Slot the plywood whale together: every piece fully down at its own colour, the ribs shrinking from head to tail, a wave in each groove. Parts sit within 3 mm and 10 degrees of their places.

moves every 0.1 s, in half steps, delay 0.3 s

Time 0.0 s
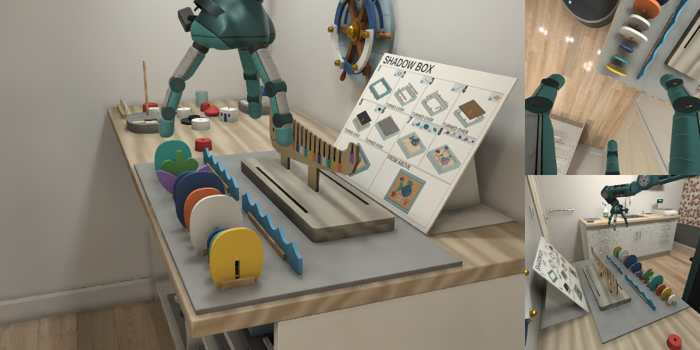C518 R492540417500600500597500524148t500416653i573542653m427542653e453470453

hold
R503502506500496500500t500506500i495497500m505497500
R508504514499490501500t500512500i490494500m510494500
R514506526498482504500t500511500i490494500m510494500
R522506534496474504500t500509500i491495500m509495500
R527508543493468504500t500506500i491495500m509495500
R529510547493466504500t500505500i491495500m509495500
R531510550491464503500t500505500i491495500m509495500
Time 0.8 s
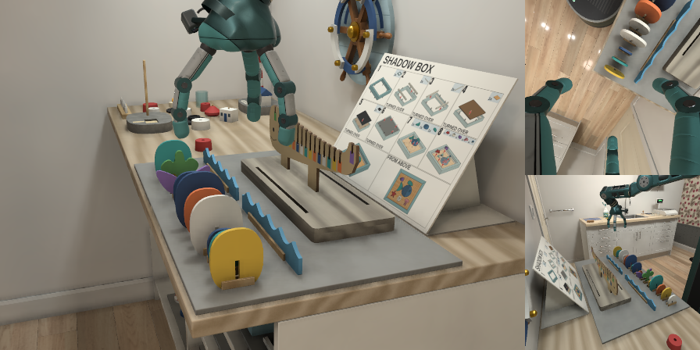C518 R494540420498600499594502534127t500428653i562536653m438536653e454471455

R531510550490464501500t500507500i491495500m509495500
R529512556489464500500t500508500i490494500m510494500
R526510561489464497500t500508500i490494500m510494500
R521510568490464496500t500508500i490494500m510494500
R514508572490464496500t500508500i490494500m510494500
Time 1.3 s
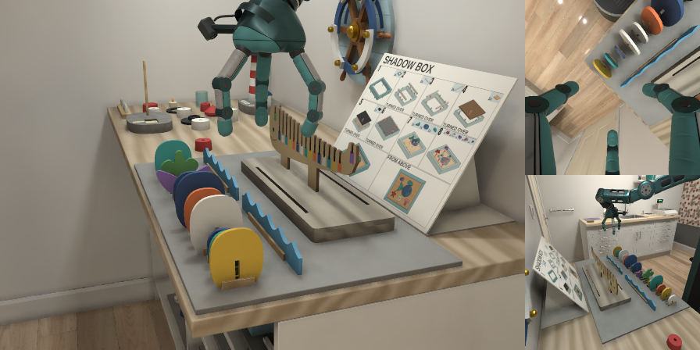C518 R502543433497599490578508561100t500438653i549528653m451528653e455481468

R504508579492464494500t500508500i489494500m511494500
R495508585493464493500t500510500i489494500m511494500
R485506586495464491500t500512500i489493500m511493500
R477502586497464491500t500512500i489493500m511493500
R469500586499464493500t500513499i488493499m512493499
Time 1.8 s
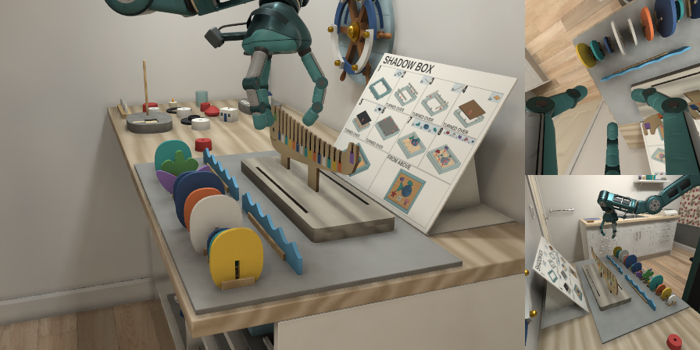C518 R507545452506598482554512583067t500451653i533519653m467519653e449499484

R463500586500464494500t500513499i494497499m506497499
R457498583502464496500t500513500i495497500m505497500
R456496578503462497500t500512500
R456496575504462499500t500502499i494497498m506497498
R458498571503464500500t500509495i485491492m515491492
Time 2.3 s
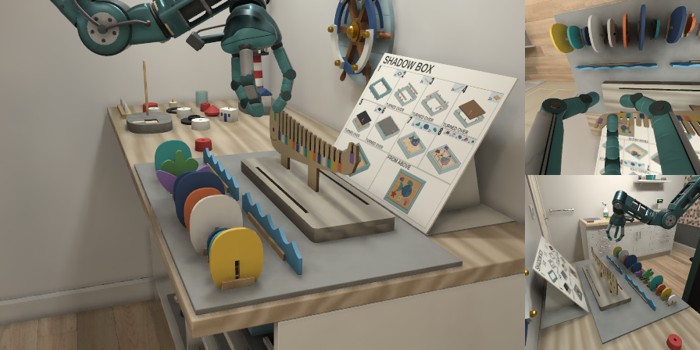C518 R500546476519597484524512596032t500471652i519511652m481511652e434516497

R460498568503464503500t500501500i498499499m502499499
R463496566504462504500t500508498i494497497m506497497
R468496564503462506500t500511496i490494494m510494494
R470498562501464507500t500498502i507504503m494504503
R475500560501464510500t500494504
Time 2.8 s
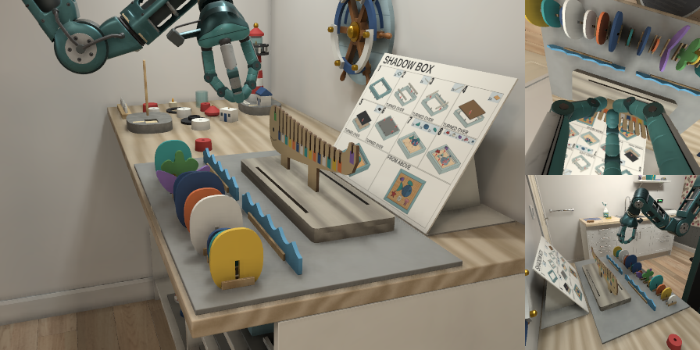C518 R488545496523597494489509599011t500481651i510506649m490506649e420525503

R479500559501464510500
R483500558501464510500t500498501i504502502
R486502558498464510500
R486500558498464510500
R488500556497464511500
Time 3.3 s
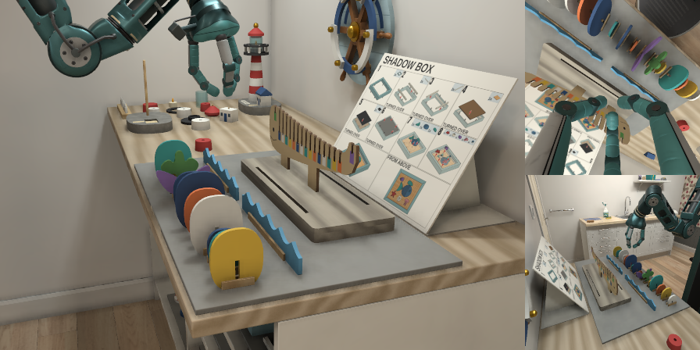C518 R481544512516599501456506590020t500481653i516509652m485509652e414527507

R490500556497464511500
R492500558497464511500
R490500554497466508500
R489500549496468507500
R491498539497472506500
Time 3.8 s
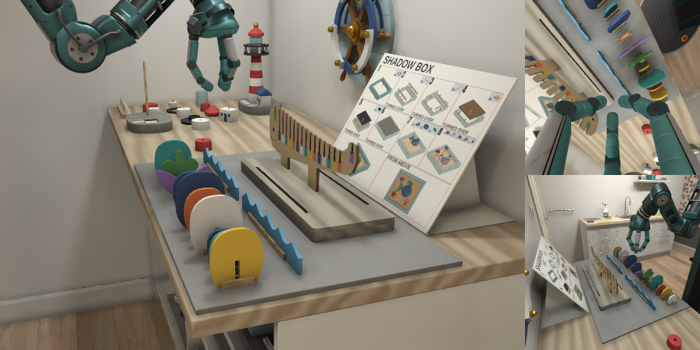C518 R478545528506600502428502570021t500481653i516509653m484509652e414525512

R492498530498480504500
R494500517499488501500
hold
R500500500
hold
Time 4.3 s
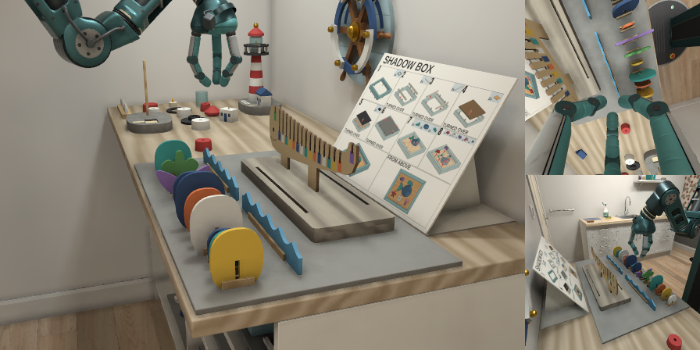C518 R475545539500600499413500550021t500481653i516509653m484509652e415524517

hold
B500500498
B500500492
B500500484
B500500475
R500500497 B500500468
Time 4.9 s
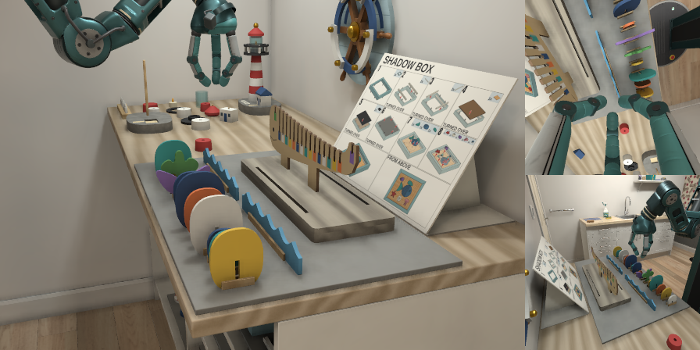C518 R475545539500600499413500549021t500481653i516509653m484509652e415524517

B500500460
R500500497 B500500453
B500500447
B500500441
R501500499 B500500436
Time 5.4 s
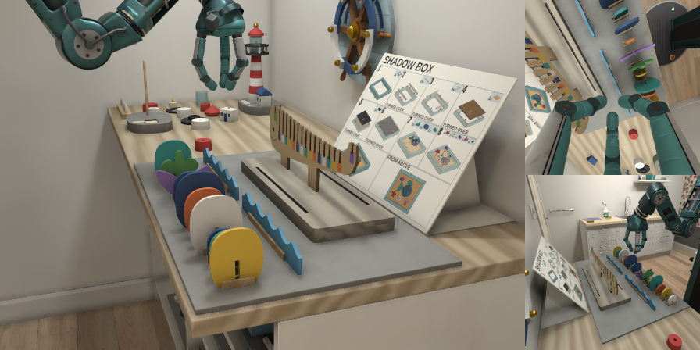C518 R480545525500600499419500559021t500481653i516509653m484509652e417524512

B500500430
B500500426
B500500422
B500500420
B500500418
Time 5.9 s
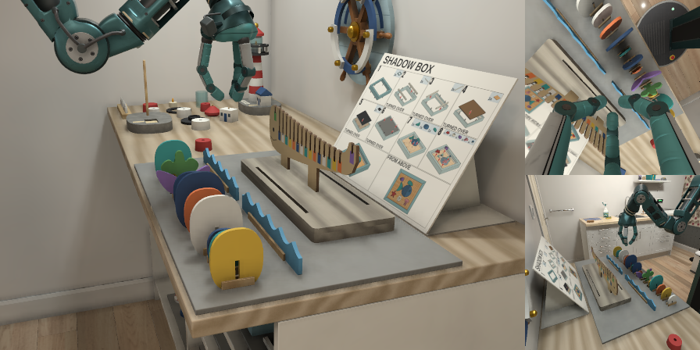C518 R486545496500600499435500576021t500481653i516509653m484509652e421524498

B500500416
B500500415
B500500415
B500500417
B500500418
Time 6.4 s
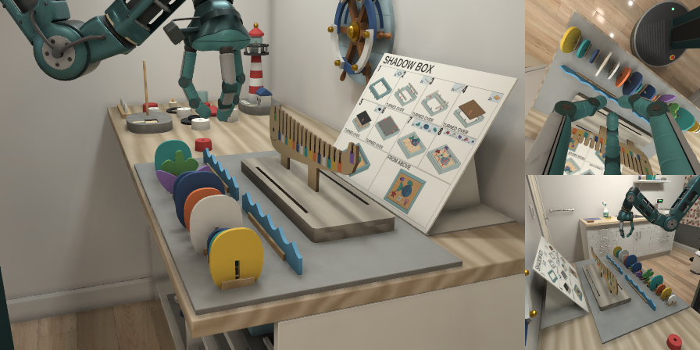C518 R482545458499600500461500592021t500481653i516509653m484509652e421524480

B500500421
B500500424
B500500428
B500500433
B500500438
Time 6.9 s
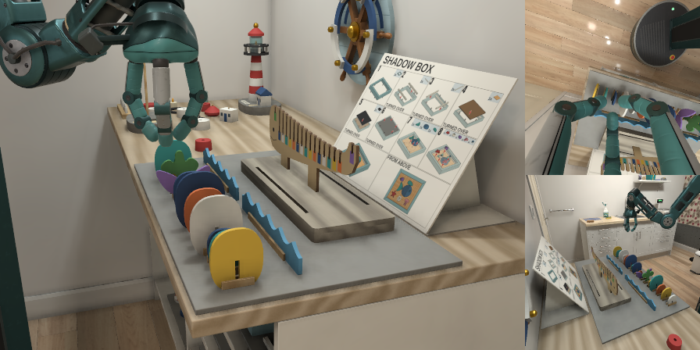C518 R467545423499600500491500600021t500481653i516509653m484509652e416524462

B500500444
B500500450
B500500458
B500500465
R501500501 B500500472
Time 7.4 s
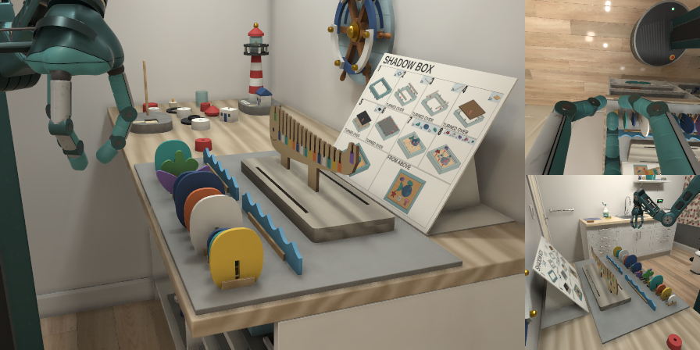C518 R449545400499600500514500599021t500481653i516509653m484509652e407524449

B500500479
B500500487
R501498501 B501500495
B509500499
R501500501 B522500500
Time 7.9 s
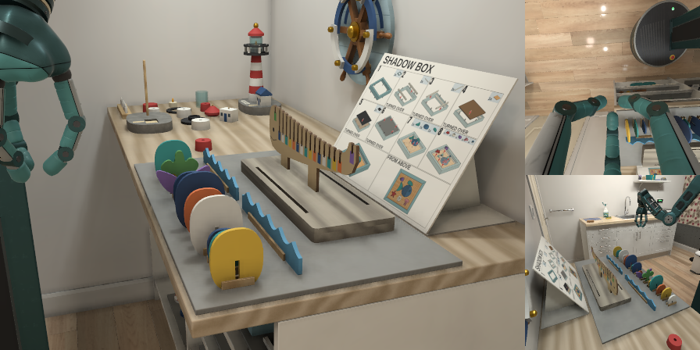C518 R438545390499600500525500597021t500481653i516509653m484509652e402524444

B536500498
B548500497
B557500496
B561500496
B559500495
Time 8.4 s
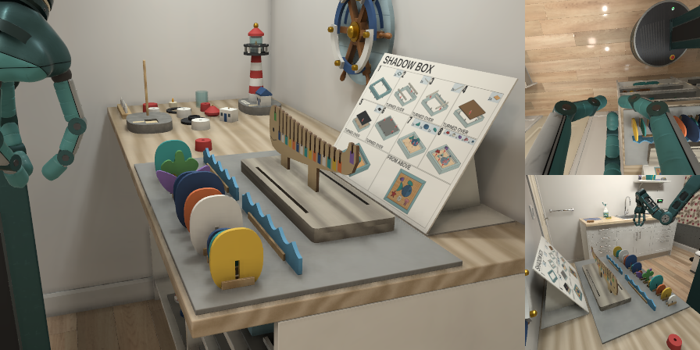C518 R442544382500600499526501597021t500481653i516509653m484509652e406524436

B555500495
B547500496
B536500497
B521500498
B508500501
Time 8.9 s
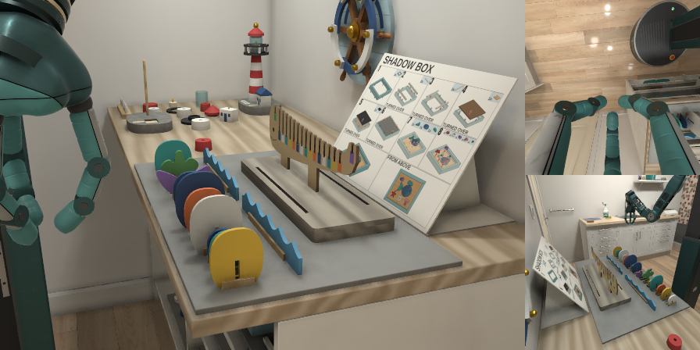C518 R456545352499600500527500596021t500481653i516509653m484509652e420524408

B500500509
B499500522
B500500536
R504502499 B500500549
B500500559
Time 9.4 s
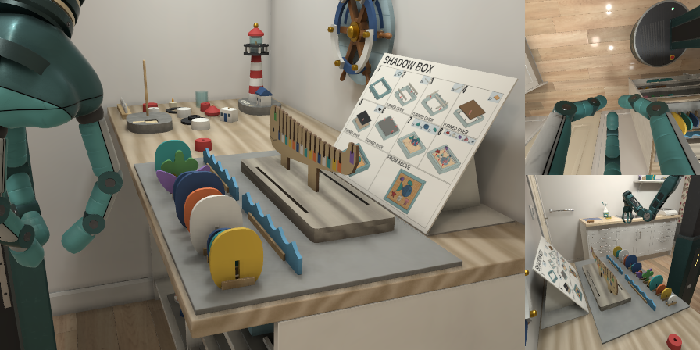C518 R460545346499600500527500596021t500481653i516509653m484509652e424524399

R504502499 B500500566
B500500572
B500500576
B500500577
R500500500 B500500575
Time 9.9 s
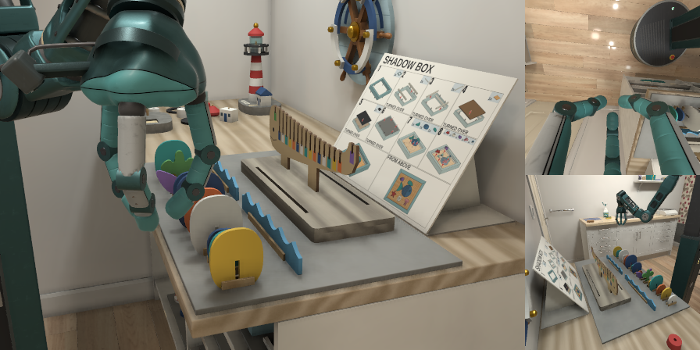C518 R479545363499600500506500600021t500481653i516509653m484509652e432524407

B500500571
B500500565
B500500556
B500500546
R499500499 B500500534
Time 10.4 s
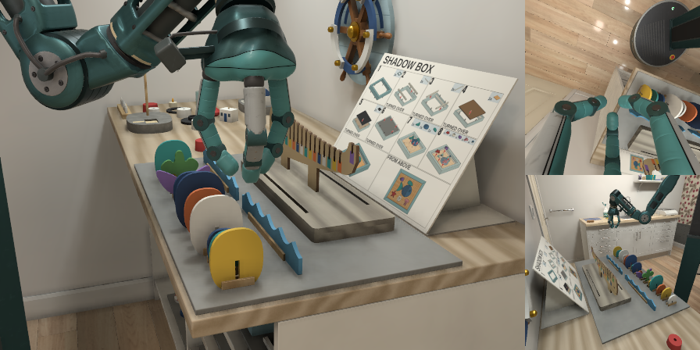C518 R498545393499600500479500598021t500481653i516509653m484509652e441524422

B500500521
R499500496
R499500496
hold
hold
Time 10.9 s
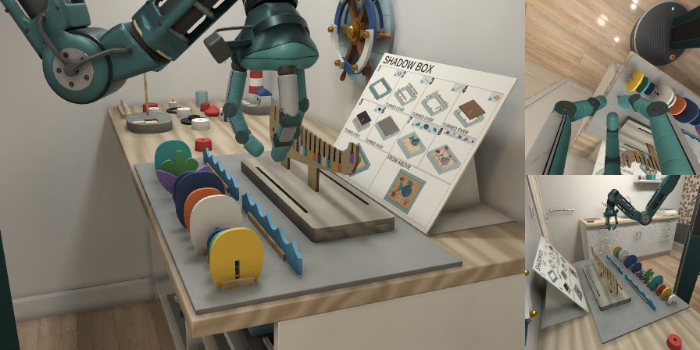C518 R504545409499600499466500594021t500481653i516509653m484509652e444524432

hold
hold
R500504500
R500514500e500514500
R500528500e500530500
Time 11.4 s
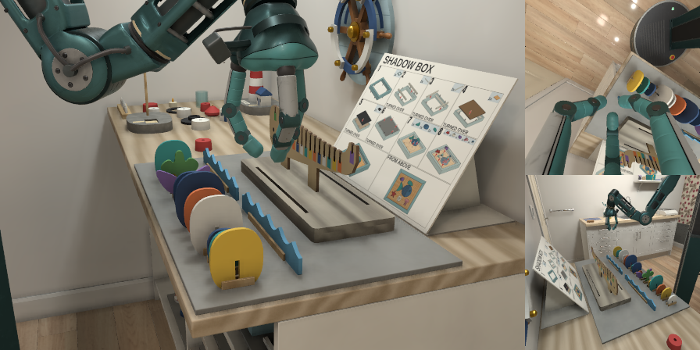C518 R503545408499600500466500594021t500481653i516509653m484509652e443524431

R500540500e500540500
R500548500e497544500
R500552500e496546501
R500546500e497544500
R500540500e500542500
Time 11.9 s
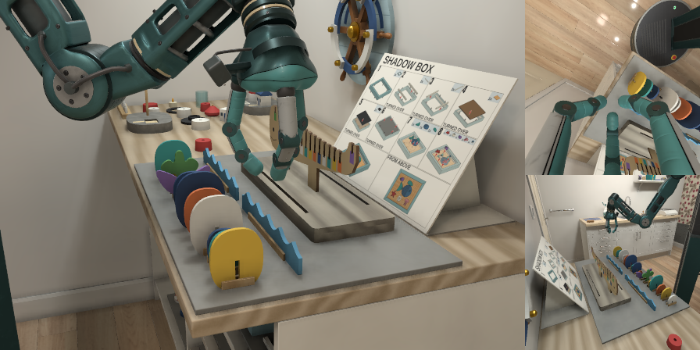C518 R503552408499600500466500594021t500481653i516509653m484509652e443529431

R500540500e500542500
R501540499e501542499
R501544499e500542500
R500542500e500542500
R499540501e500542500
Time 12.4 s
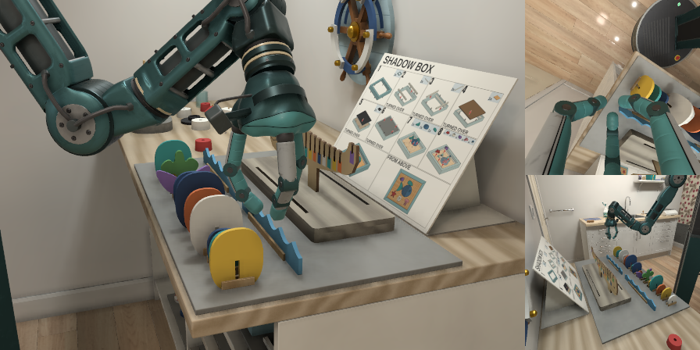C518 R503564408499600500466500594021t500481653i516509653m484509652e443541432

R500540500e500542500
R500540500e500542500
R500536500e503540500
R500528500e507536499
R500514500e506522500
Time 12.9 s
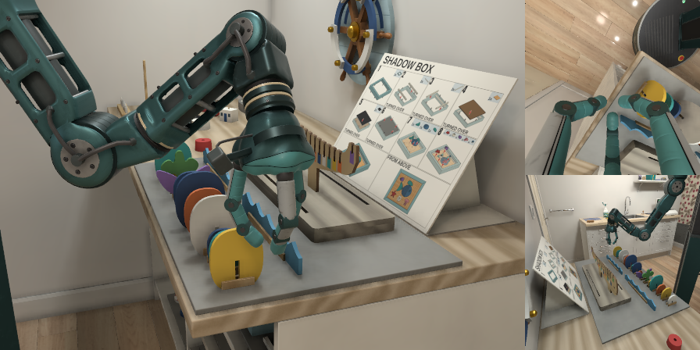C518 R503575408499600500466500594021t500481653i516509653m484509652e443552431

hold
hold
hold
hold
R500488500
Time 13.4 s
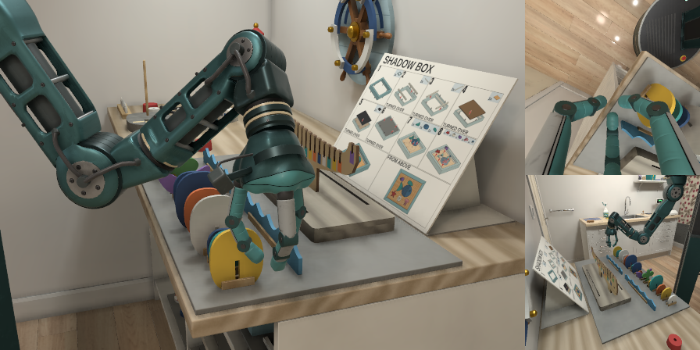C518 R504580408500600500466500594021t500481653i516509653m484509652e444560431

R500476506
R501472533500494497500
R500476564502488496500
R498488590502480496500
R498498605501472499500
R499506612500466503500
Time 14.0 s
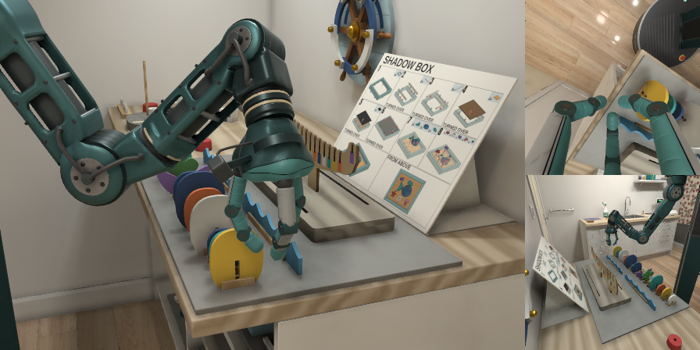C518 R504576411500600500465500594021t500481653i516509653m484509652e445559432

R501508610498464504500
R499512609500464503500
R499514606501466501500
R497516598501472501500
R498516582501478499500
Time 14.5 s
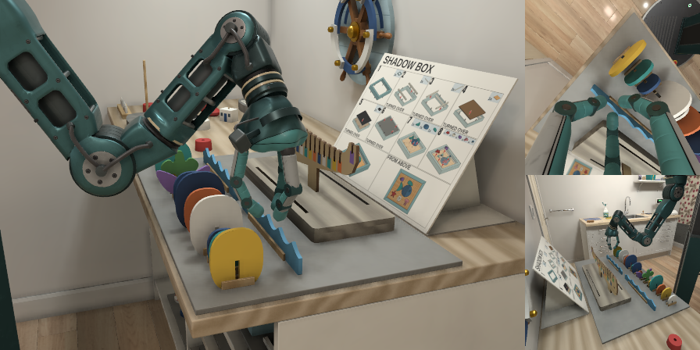C518 R504575438500600499442501581021t500481653i516509653m484509652e443560444

R500520555501488499500
R499520528
R501512510
R500504503
hold
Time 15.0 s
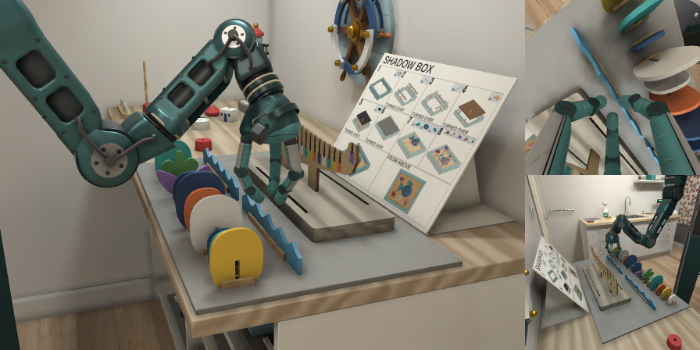C518 R504580462500600499425501566021t500481653i516509653m484509652e440560452

hold
R500516500
R501532499500498500500i499500500
R501538499t500504498i495497497m504498498
R499538499t500502500i499499500m501500500
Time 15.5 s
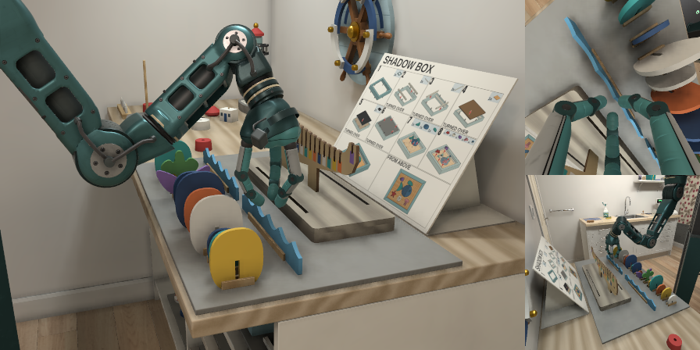C518 R504581463500600500425500566021t500481653i516509653m484509652e440560453

R497534500t500503499i496498499m503498499
R500524500t500505498i493496497m507496497
R500514500t500499501i501501501m499501501
hold
Rt500496502i504502502
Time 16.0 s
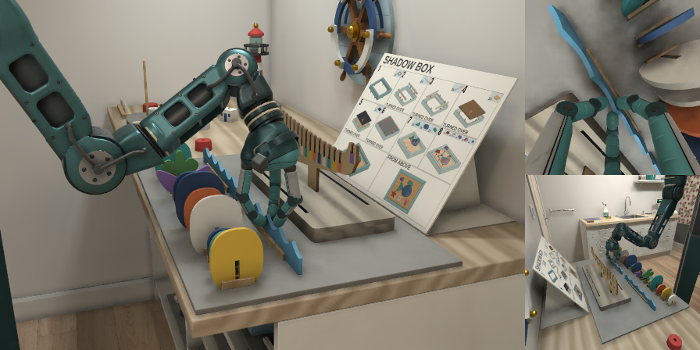C518 R504591463500600500424500565014t500484652i513507652m487508651e436562451

Rt500502500i499499500m501500501
Rt500505500i496497500m504498500
Rt500506500
Rt500505500i496497500m505497500
Rt500501500i500500499m504497500
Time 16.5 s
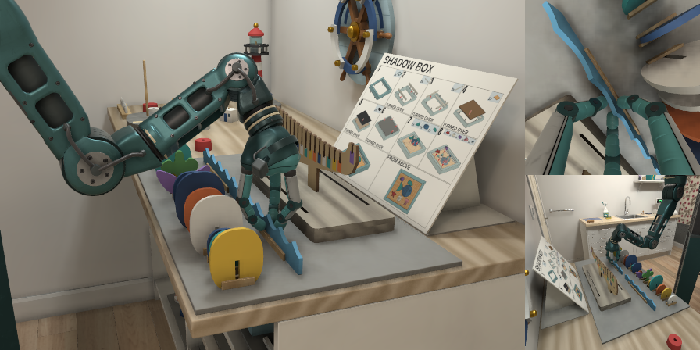C518 R504592463500600500424500565015t500484653i514508653m486508653e435562451

Ri500500499m505497499
Rm506497499
Rt500502499i498499499m502499499
Rt500508497i490494495m508495495
R500500500t500513493i483490490m515491489
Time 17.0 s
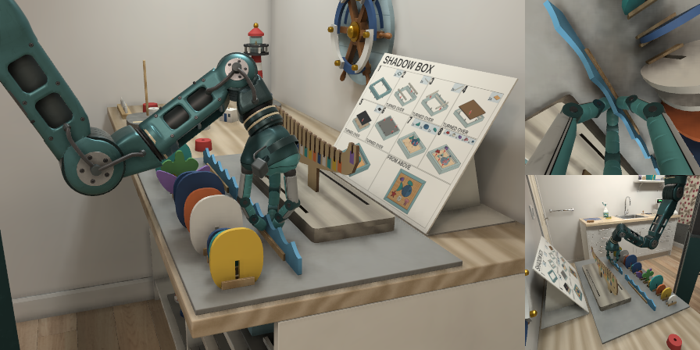C518 R504592463500600500424500565008t500488653i513508653m491505653e435562451

R500498500t500515492i478487486m519489486
R500488500t500513492
R501476504
R504468521
R505464543501500499500
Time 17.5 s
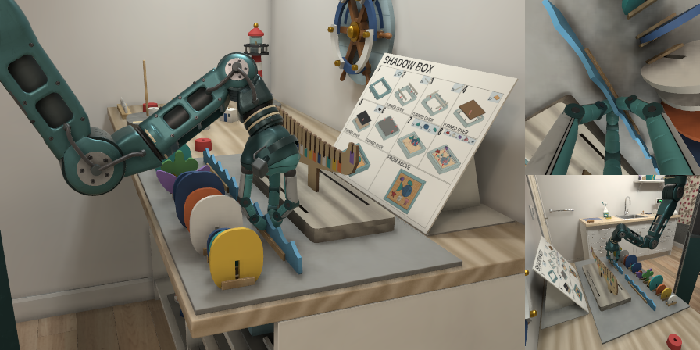C518 R504592463500600500424500565002t500493651i512507652m494503651e435562451

R507468568t500510495i482490489m515491490
R510478585
R509486591501500499500t500510494
R509488594
R509492594501500499500
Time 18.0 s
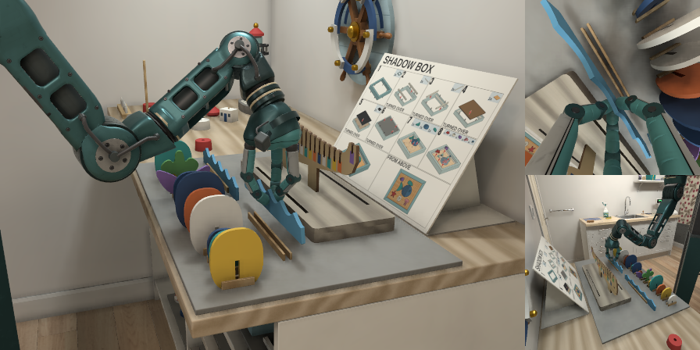C518 R505584474501600500424500565002t500493651i512507652m494503651e440559456

R509494591501500499500
R510498582t500511494i481489488m516491489
R508500569501500499500t500512493i479488486m518490487
R503506547
R502512526
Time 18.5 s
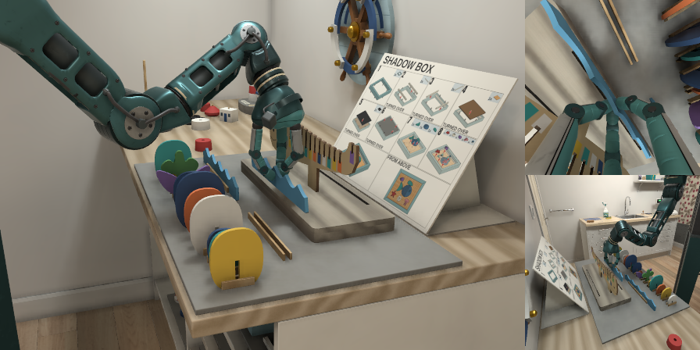C518 R508582499502600501424501565002t500493651i512507652m494503651e445550470

R501508510
hold
hold
hold
R500508500501502501500
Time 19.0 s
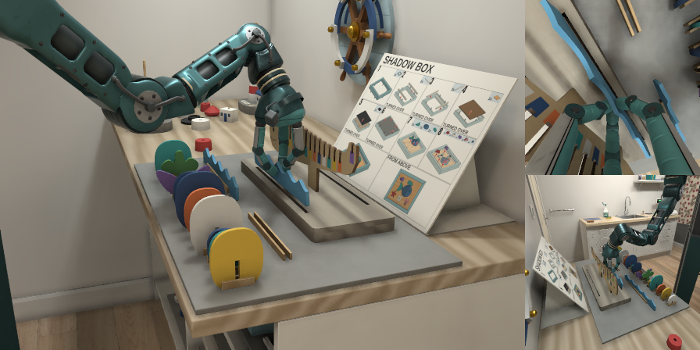C518 R509583508502600501424501565002t500493651i512507652m494503651e447545477

R503514500503502503500
R503514500
R500508500
R494506497
R493502496
R494504494500500503500
